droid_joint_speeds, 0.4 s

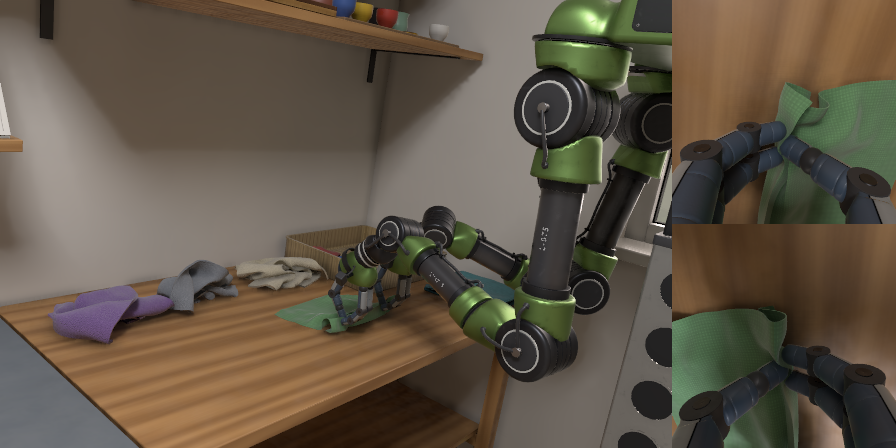R joints -41 3 108 -29 -72 -143, 480 39 36, 15 0 -99, -99 -5 -15, 0, tips 0 -5 143, 12 7 145, -12 7 145. L joints -8 -11 123 -12 -65 -164, 475 187 35, 14 0 -99, 98 12 14, 0, tips 0 6 142, 12 -7 144, -12 -7 144. Torso joints 588. Base. Camera -283 1156 533, 63 -74 -23, -74 -66 13

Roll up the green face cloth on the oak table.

[-0.22, -0.24, 0.15, -0.57, 0.32, 0.38, 1.00, 0.000, 0.000, 0.000, 0.000, -0.004, 0.000, 0.000, -0.003, 0.001, -0.07, -0.32, 0.14, -0.26, 0.65, 0.27, 1.00, 0.000, 0.000, 0.000, 0.000, 0.000, 0.000, 0.000, 0.000, 0.000, 0.000, 0.000, 0.000, 0.000]
